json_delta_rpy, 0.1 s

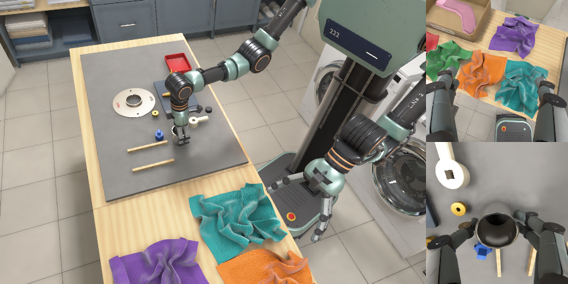R 584 -273 50, 0 0 -100, 30 95 0, 57, tips 0 -39 145, 12 35 146, -12 36 147. L 603 239 279, 58 0 -82, 0 -100 0, 126, tips 0 75 145, 12 -74 147, -12 -74 147. Base. Camera 994 346 933, -43 -46 -78, -78 62 7

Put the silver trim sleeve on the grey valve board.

{"right": {"position": {"x": 0.1, "y": -0.1, "z": 2.0}, "grip": 0.54}}
